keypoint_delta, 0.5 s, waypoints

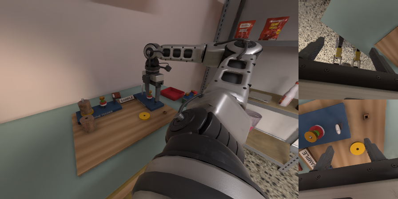R 15 241 464, 0 100 0, 58 0 -81, 74. L -390 60 -6, 0 100 0, 43 0 90, 110. Base. Head -65 30. Camera 347, 0 50 87, 100 0 0

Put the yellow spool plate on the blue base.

R464557446499500500499500500 L500500500 B500500500
